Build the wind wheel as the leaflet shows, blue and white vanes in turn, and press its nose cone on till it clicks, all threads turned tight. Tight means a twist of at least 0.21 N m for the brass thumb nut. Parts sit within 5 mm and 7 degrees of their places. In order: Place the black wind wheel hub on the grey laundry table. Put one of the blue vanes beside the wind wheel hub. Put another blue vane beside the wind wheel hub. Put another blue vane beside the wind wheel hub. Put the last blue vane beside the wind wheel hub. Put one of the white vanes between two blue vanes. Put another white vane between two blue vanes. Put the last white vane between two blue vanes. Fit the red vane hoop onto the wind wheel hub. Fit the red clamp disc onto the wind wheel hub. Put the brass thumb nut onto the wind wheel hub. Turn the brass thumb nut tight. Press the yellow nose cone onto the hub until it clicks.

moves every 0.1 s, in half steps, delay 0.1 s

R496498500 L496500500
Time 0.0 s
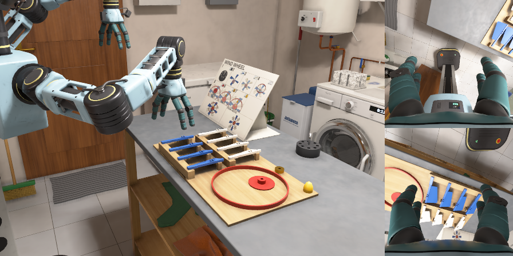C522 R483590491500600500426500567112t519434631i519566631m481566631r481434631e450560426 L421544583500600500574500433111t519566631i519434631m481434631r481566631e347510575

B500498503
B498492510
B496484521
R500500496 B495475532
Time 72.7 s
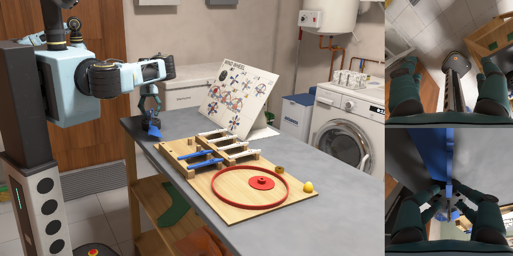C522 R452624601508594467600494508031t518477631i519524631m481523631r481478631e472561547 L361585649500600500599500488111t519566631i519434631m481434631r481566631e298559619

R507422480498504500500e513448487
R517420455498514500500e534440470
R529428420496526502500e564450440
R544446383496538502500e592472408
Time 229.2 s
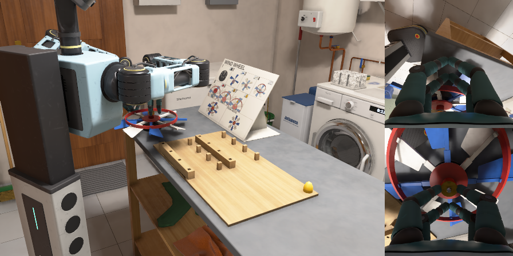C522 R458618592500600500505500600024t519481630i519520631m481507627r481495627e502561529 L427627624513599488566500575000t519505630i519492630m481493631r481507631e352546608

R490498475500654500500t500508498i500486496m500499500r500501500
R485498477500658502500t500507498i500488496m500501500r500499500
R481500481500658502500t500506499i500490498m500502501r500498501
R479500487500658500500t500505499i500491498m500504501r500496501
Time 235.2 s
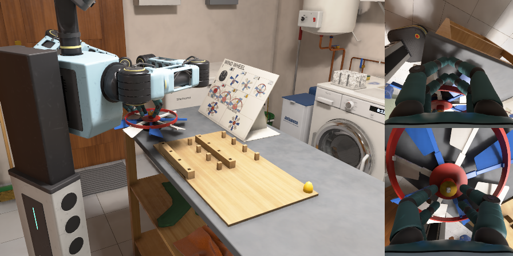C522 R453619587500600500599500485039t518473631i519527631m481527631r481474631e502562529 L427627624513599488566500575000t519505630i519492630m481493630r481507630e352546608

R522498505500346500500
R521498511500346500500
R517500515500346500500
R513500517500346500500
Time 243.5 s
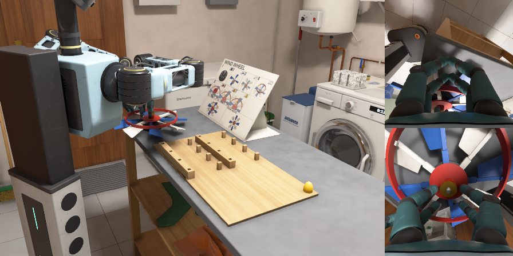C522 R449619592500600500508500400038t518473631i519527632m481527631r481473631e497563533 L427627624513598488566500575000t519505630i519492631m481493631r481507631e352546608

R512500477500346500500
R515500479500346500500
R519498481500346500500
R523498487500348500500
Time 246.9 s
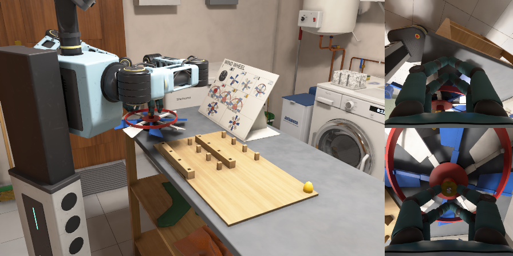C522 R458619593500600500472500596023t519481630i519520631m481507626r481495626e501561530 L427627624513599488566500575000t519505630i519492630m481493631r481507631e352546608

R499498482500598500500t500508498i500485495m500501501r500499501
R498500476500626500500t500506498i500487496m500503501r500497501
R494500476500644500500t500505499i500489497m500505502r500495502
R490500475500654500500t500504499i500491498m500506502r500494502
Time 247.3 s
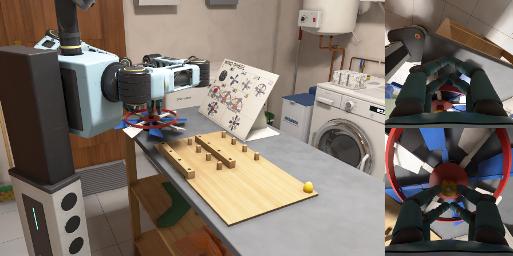C522 R458619591500600500514500599024t518480631i519520631m481509627r481493627e502561529 L427627624513599488566500575000t519505630i519492630m481493631r481507631e352546608

R485500477500658500500i500492498m500505502
R481500481500660502500
R479500487500660502500i500491497m500501500
R477500490500660500500t500505499i500490497m500499500r500501500
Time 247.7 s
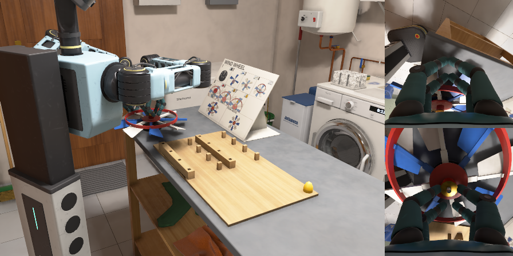C522 R457619588501600500576499565025t518480631i519521631m481514629r481488629e503562528 L427627624513599489566500575000t519505630i519492630m481493631r481507631e352546608

R476500496500658500500t500506498i500489497m500499499
R476498500500658500500t500507498i500489497m500498499r500502499
R478500507500660500500e481496517
R479500511500660500500t500506498i500490497e481496517 Le506498500
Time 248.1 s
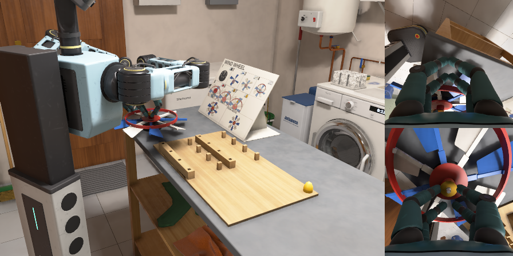C522 R452619588500600500597500476024t518480631i519520631m481513629r481489629e502563529 L427627624513599489566500575000t519505630i519492630m481493631r481507631e352546608

R483500515500660500500
R487500517500660500500
R493500520500660500500t501507498i500489497m500499500r500501500
R497498522500660500500t501508498i500488496m500498499r500502499
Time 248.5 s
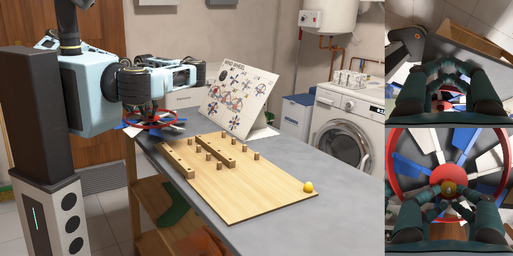C522 R449619590500600500546500411024t518480631i519520631m481513628r481490628e499562531 L427627624513598488566500575000t519505630i519492630m481493631r481507631e352546608

R503498522500658500500t501509498i500487496m500497499r500503499
R509500521502658500500t500508498m500498499
R513500519502658500500i500488496m500499500r500501500
R517500515502660500500t500507498i500489497m500501501r500499501
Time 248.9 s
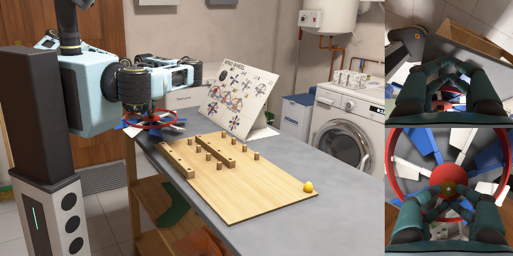C522 R449619594500600499464499407024t519480631i519520631m481511628r481492627e496563533 L427627624513598488566500575000t519505630i519492630m481493631r481507631e352546608

R521498511500660500500t500506498i500490497m500503501r500497501
R524498508500660500500i500491497r500497501
R526500502500654500500t500505499i499492498m500503501r500497501
R524500498500646500500
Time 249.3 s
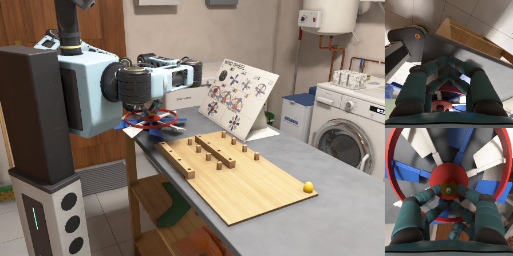C522 R452619597500600500406500466024t518480631i519520631m481512628r481490628e496563533 L427627624513599488566500575000t519505630i519492630m481493631r481507631e352546608

R520500493500622500500t500506498i499490497m500500501r500499500 Li500504498
R514500493500594500500i499490497m500499500
R509500493500558500500i499490497m500500499
Ri499490497 Li500504499
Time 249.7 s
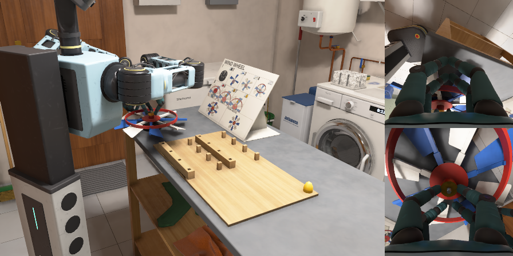C522 R455619596500600500406500534024t518480631i519521631m481513629r481489629e498564532 L427627624513599489566500575000t519505630i519492630m481493631r481507631e352546608

R502498496500512500500i499489497m500500499r500501500
Rt501507498i499487496m500497499r500503499
Rt501509497i499485495m500496499r500505498
Ri499485495m500496499
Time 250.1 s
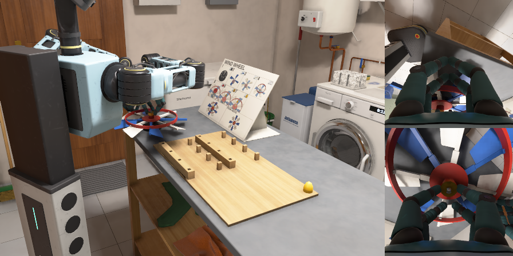C522 R456619596500600500411500546024t518480631i519520631m481513628r481489628e498564532 L427627624513599488566500575000t519505630i519492631m481493631r481507631e352546608

Rt500507498i499488496r500502499
Rt500502500i500496499m500501500r500499501
Rt500499500i500501500m500503501r500497501
Rt500497500i500503500m500506501r500494501
Rt500495500i500505500m500507501r500493501 Lr500497498
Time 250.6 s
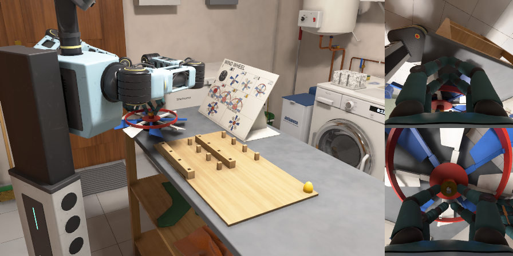C522 R456619596500600500411500546027t519479631i519522632m481511628r481491628e498564532 L427627624513599488566500575000t519505630i519492631m481493631r481507631e352546608

Rt500492500i500507500m500511502r500486502
Rt500496500i500505499m500511502r500487502
Ri500502499m500509502r500489502
R500500498500498500500m500506501r500493501
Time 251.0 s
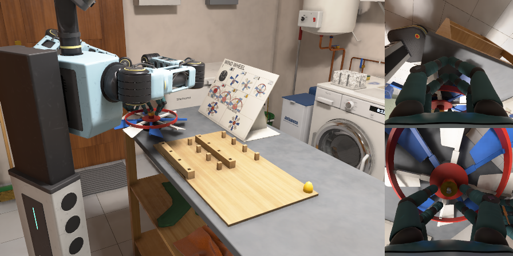C522 R456619596500600500411500546039t519473631i519527631m481522630r481479630e498564532 L427627624513599489566500575000t519505630i519492631m481494630r481507630e352546608

R498500498500488500500r500496501
R496500498500472500500m500502501
R490500499500440500500
R486498501500408500500
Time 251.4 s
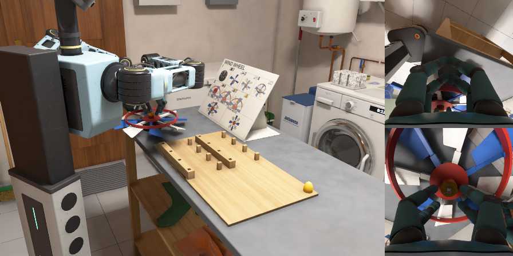C522 R455619596500600500408500539038t519473631i519527631m481526631r481474631e498564532 L427627624513599488566500575000t519505630i519492631m481494630r481507630e352546608

R480498499502380500500
R478498497502364500500
R479498491502354500500
R479498487500348500500
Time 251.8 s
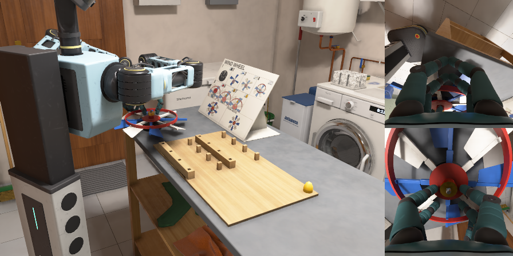C522 R453619597500600500401500488038t519473631i519527631m481527631r481474631e496563533 L427627624513599488566500575000t519505630i519492631m481494630r481507630e352546608

R481498483500346500500 Li500503499
R483498479500346500500
R489500477500346500500
R494500474500346500500 Li500503498
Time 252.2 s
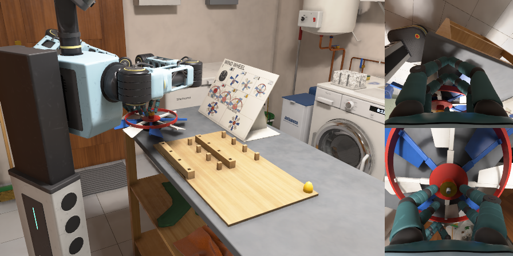C522 R449619594500600500449500414038t519473631i519527631m481527631r481474631e496563533 L427627624513599488566500575000t519505630i519492631m481494630r481507630e352546608

R500500474500346500500
R502498472500346500500
R508498474500346500500
R512498475500348500500
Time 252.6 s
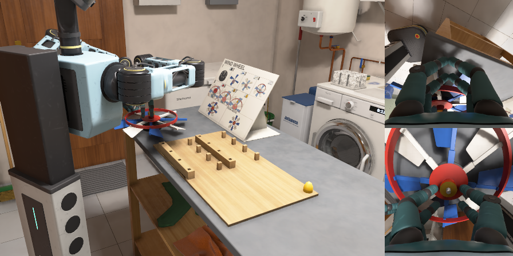C522 R449619591500600500529500404038t519473631i519527631m481527631r481474631e498562532 L427627624513598488566500575000t519505630i519492630m481494630r481507630e352546608

R515500479500348500500
R519500481500346500500
R523500487500346500500
R525498492500346500500
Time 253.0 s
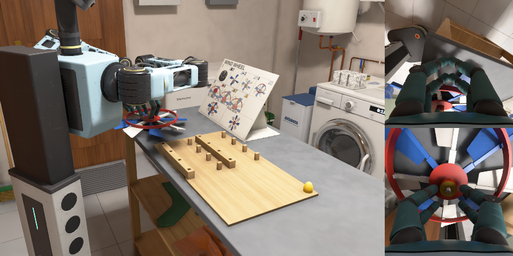C522 R452619588500600500589500455038t519473631i519527631m481527631r481474631e501562530 L427627624513598488566500575000t519505630i519492630m481494630r481507630e352546608

R524498498500346500500
R524498502500346500500
R522500505500346500500
R521500509500346500500
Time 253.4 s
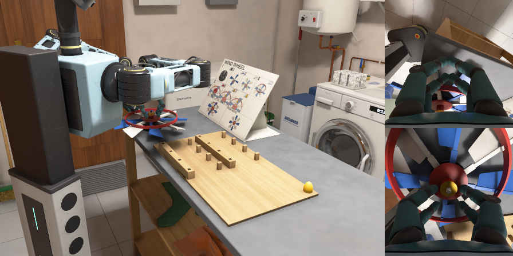C522 R455619588500600500594500535038t519473631i519527631m481527631r481474631e503562528 L427627624513599488566500575000t519505630i519492630m481494630r481507630e352546608

R517500515500346500500
R513498517500346500500 Li500504499
R509498519500352500500
R505498518500360500500
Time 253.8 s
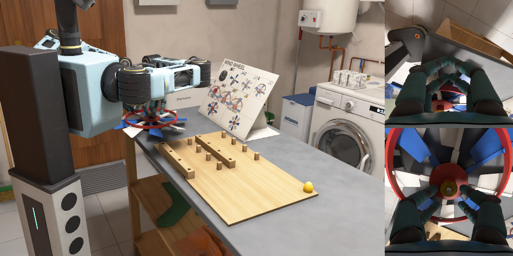C522 R458619590500600500538500593038t519473631i519527631m481527631r481474631e503562528 L427627624513599489566500575000t519505630i519492630m481494630r481507630e352546608

R501498516500384500500 Lr500496499
R499498512500412500500
R500498506500444500500
hold
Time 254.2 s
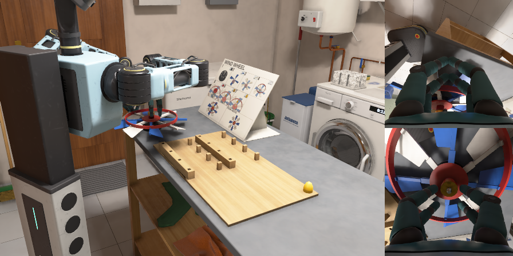C522 R458619593500600500478500598038t519473631i519527631m481527631r481474631e501561529 L427627624513599489566500575000t519505630i519492630m481494630r481507631e352546608

hold
R500500498
hold
hold
Rt500504500i500496500m500495499r500504500
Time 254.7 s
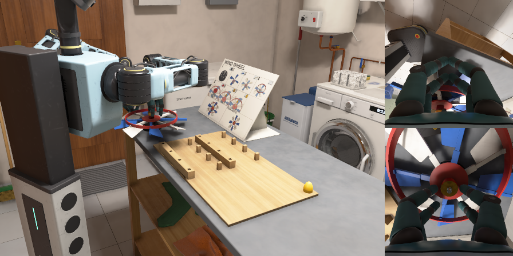C522 R458619593500600500470500595038t519473631i519527631m481527631r481474631e501561530 L427627624513599489566500575000t519505630i519492630m481494631r481507631e352546608

Rm500495499
Rt500504500i500496500m500495500r500504500
Rt500504500i500496500m500496500r500504500
Rt500504500i500496500m500496500r500504500
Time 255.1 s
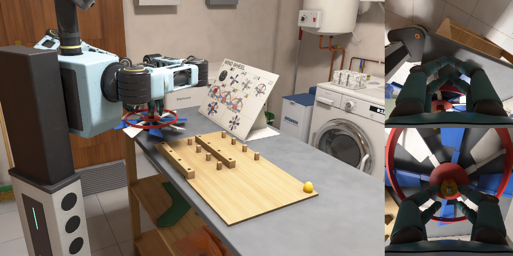C522 R458619593500600500470500595030t519477631i519523631m481522631r481477631e501561530 L427627624513599489566500575000t519505630i519492630m481494631r481507631e352546608

Rt500504500i500496500m500496500r500504500
Rt500504500i500501500m500496500r500504500
Rt500499500m500496500r500504500 Lr500497498
Rm500496500r500504500
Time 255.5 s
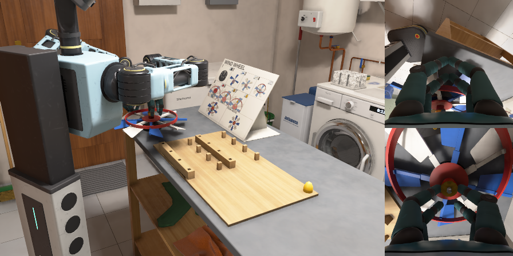C522 R458619593500600500470500595026t519480631i519522631m481518631r481481631e501561530 L427627624513599489566500575000t519505630i519492630m481494631r481507631e352546608

Rm500496500r500504500
Rm500496500r500504500
Rm500496500r500504500
Rm500496500r500499500
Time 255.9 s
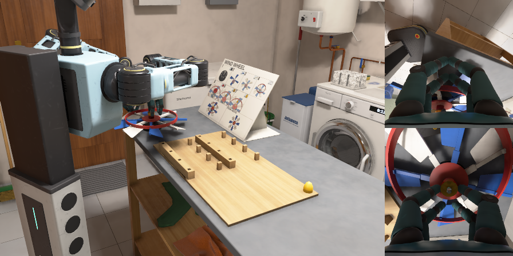C522 R458619593500600500470500595029t519478631i519523631m481513631r481486631e501561530 L427627624513599488566500575000t519505630i519492630m481494630r481507630e352546608

Rm500496500
Rt500504499i500493499m500495498r500506498
Rt500516494i500476491m500480489r500523489 Li500503499
Rt500504500i500499500m500496500r500503500
